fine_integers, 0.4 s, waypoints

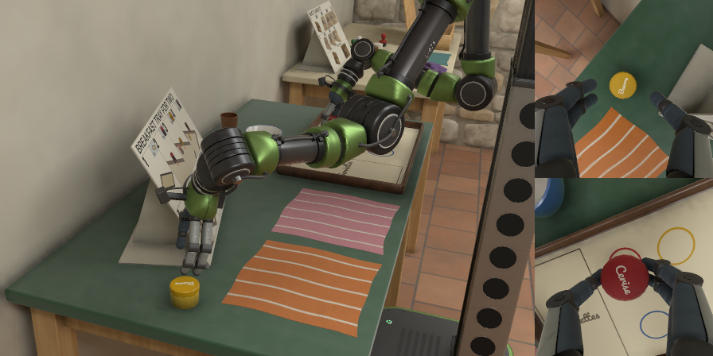R 420 -207 80, 25 -6 -97, -25 -97 0, 45, tips 0 -31 145, 12 31 147, -12 31 147. L 469 687 105, 20 16 -97, 62 -78 0, 73, tips 0 46 145, 12 -45 147, -12 -45 147. Base. Camera 29 1556 696, 29 -87 -41, -94 -33 4
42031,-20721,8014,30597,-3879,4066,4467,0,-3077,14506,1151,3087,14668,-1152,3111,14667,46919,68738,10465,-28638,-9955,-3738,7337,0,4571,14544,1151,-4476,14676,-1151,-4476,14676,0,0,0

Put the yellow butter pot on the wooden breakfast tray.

41989,-20771,7431,30594,-3883,4070,2967,0,-1855,14228,1151,2016,14468,-1152,2038,14466,46977,68781,9834,-28640,-9956,-3735,7282,0,4590,14586,1151,-4444,14595,-1151,-4444,14595,-45,-10,0
